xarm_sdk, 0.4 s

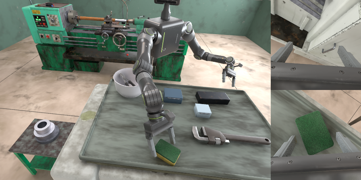R 702 -659 1261, 55 -11 -83, -6 -99 9, 97. L 584 312 1102, 48 -65 -59, -49 -76 43, 110. Camera 884 -980 1818, -60 51 -62, 63 78 4
right.set_servo_cartesian([702.2, -659.3, 1261.2, 173.9, -33.9, 0.0])
right.set_gripper_position(746)
left.set_servo_cartesian([583.5, 311.7, 1101.7, 144.1, -43.1, -6.6])
left.set_gripper_position(850)

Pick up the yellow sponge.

right.set_servo_cartesian([701.8, -659.2, 1257.8, 173.8, -33.9, 0.0])
left.set_servo_cartesian([583.5, 312.0, 1101.6, 144.0, -43.2, -6.6])
